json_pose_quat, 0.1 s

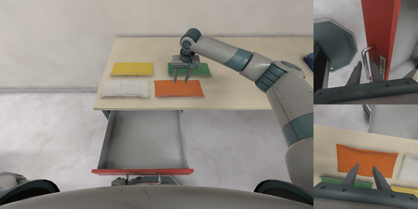R 680 -140 883, 10 0 -99, 0 100 0, 54. L 171 87 705, 39 -39 -83, 90 0 43, 30. Base. Head 0 55. Camera 126 0 1430, 57 0 -82, 0 -100 0
{"right": {"position": [0.680, -0.140, 0.883], "rotation": [0.052, 0.000, 0.999, 0.001], "gripper": 0.054}, "left": {"position": [0.171, 0.087, 0.705], "rotation": [0.289, 0.707, 0.645, 0.013], "gripper": 0.030}, "base": [0.000, 0.000, 0.000], "head": [0.001, 0.959]}

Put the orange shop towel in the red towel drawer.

{"left": {"position": [0.166, 0.087, 0.717], "rotation": [0.332, 0.709, 0.620, -0.043]}}
